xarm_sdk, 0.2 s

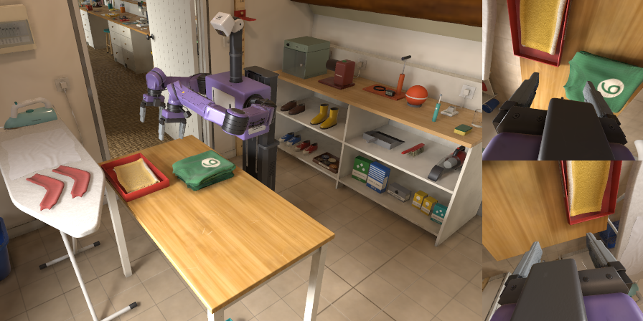R 434 -190 1025, 23 0 -97, 97 1 23, 90. L 448 46 1026, 23 0 -97, -97 -1 -23, 90. Base. Camera 1084 1422 1763, -52 -69 -50, -80 60 0
right.set_servo_cartesian([434.2, -189.5, 1024.9, 166.7, 0.1, 90.4])
right.set_gripper_position(811)
left.set_servo_cartesian([448.5, 46.4, 1026.0, -167.0, -0.1, -89.7])
left.set_gripper_position(810)
base.move(0.0, 0.0, 0.0)

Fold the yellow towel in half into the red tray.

right.set_servo_cartesian([417.8, -198.0, 1048.9, 170.2, 0.0, 90.2])
right.set_gripper_position(838)
left.set_servo_cartesian([436.2, 53.7, 1050.3, -170.6, 0.0, -89.7])
left.set_gripper_position(837)
